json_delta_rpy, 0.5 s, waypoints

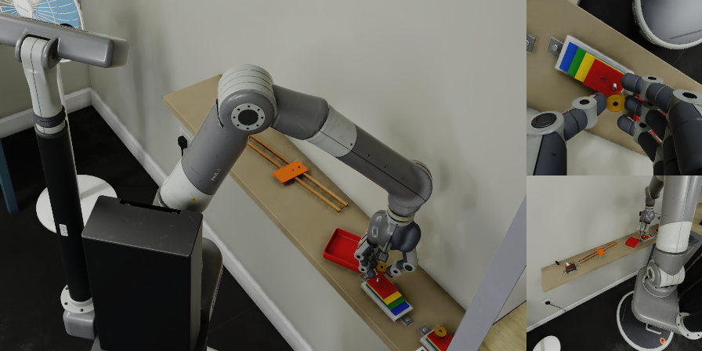R 176 -474 962, 0 0 -100, 30 96 0, 20, tips 0 -21 176, 30 16 176, 0 22 178, -30 16 177. Base. Camera -862 -267 2268, 69 6 -72, 17 -98 8

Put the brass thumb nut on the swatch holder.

{"arm": {"position": {"x": -6.5, "y": -0.1, "z": -12.7}, "rotation": {"roll": 1.2, "pitch": -0.7, "yaw": 0.0}, "grip": 0.03, "thumb": {"thumb_x": 0.0, "thumb_y": 6.0, "thumb_z": -1.9}, "index": {"index_x": 0.0, "index_y": 0.8, "index_z": -0.2}, "middle": {"middle_x": 0.0, "middle_y": -11.1, "middle_z": -3.7}, "ring": {"ring_x": 0.0, "ring_y": -0.1, "ring_z": 0.0}}}
